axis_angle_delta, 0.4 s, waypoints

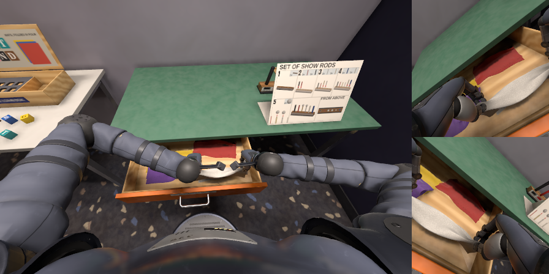R 369 -191 787, -12 0 -99, 99 2 -12, 0, tips 16 37 124, 23 52 126, 5 52 126, -12 47 122, -27 49 109. L 365 16 787, -11 -6 -99, -99 -1 12, 0, tips 16 -42 123, 22 -55 126, 4 -55 125, -12 -49 122, -27 -51 109. Base. Head -3 54. Camera 123 -4 1380, 58 -3 -81, -5 -100 0

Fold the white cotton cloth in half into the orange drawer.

right position: 1.1 0.0 -3.3; rotation: -0.07 -1.00 0.02 0.6; gripper: 0.0; thumb: 0.1 2.3 -0.9; index: -0.3 -1.3 -0.5; middle: 0.0 -0.7 -0.3; ring: 0.0 0.0 0.0; little: 0.0 0.0 0.0
left position: 1.1 0.0 -3.3; rotation: -0.08 -1.00 0.01 0.4; thumb: 0.2 -1.7 -0.7; index: -0.1 1.2 -0.4; middle: 0.0 0.6 -0.3; ring: 0.0 0.0 0.0; little: 0.0 0.0 0.0
